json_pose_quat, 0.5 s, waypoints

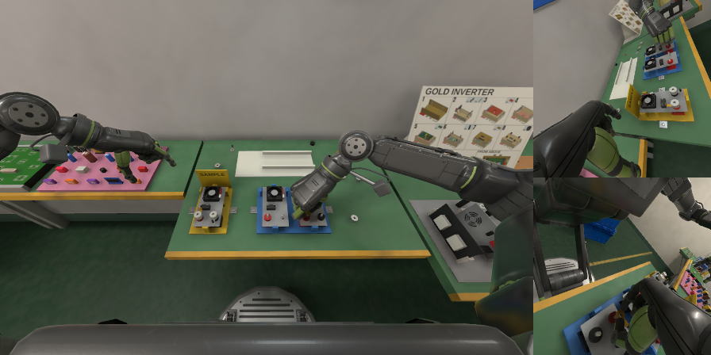R 339 -108 52, 0 0 -100, -49 87 0, 7, tips 18 29 107, 19 57 108, 7 44 64, -10 42 58, -21 41 53. L 419 304 146, 0 0 -100, -58 82 0, 59, tips 15 4 124, 15 -97 125, 7 -44 74, -10 -40 66, -21 -39 59. Base. Head 0 50. Camera 99 1 500, 64 0 -77, 0 -100 0
{"right": {"position": [0.339, -0.108, 0.052], "rotation": [0.003, -0.256, 0.967, 0.002], "gripper": 0.007, "thumb": [0.018, 0.029, 0.107], "index": [0.019, 0.057, 0.108], "middle": [0.007, 0.044, 0.064], "ring": [-0.010, 0.042, 0.058], "little": [-0.021, 0.041, 0.053]}, "left": {"position": [0.419, 0.304, 0.146], "rotation": [0.000, 0.304, -0.953, 0.001], "gripper": 0.059, "thumb": [0.015, 0.004, 0.124], "index": [0.015, -0.097, 0.125], "middle": [0.007, -0.044, 0.074], "ring": [-0.010, -0.040, 0.066], "little": [-0.021, -0.039, 0.059]}, "base": [0.000, 0.000, 0.000], "head": [-0.002, 0.872]}

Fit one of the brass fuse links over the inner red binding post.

{"right": {"position": [0.338, -0.108, 0.037], "rotation": [0.001, -0.253, 0.968, -0.002], "gripper": 0.000, "thumb": [0.018, 0.031, 0.105], "index": [0.019, 0.052, 0.106], "middle": [0.007, 0.044, 0.065], "ring": [-0.010, 0.041, 0.058], "little": [-0.021, 0.041, 0.052]}, "base": [0.000, 0.000, -0.001]}
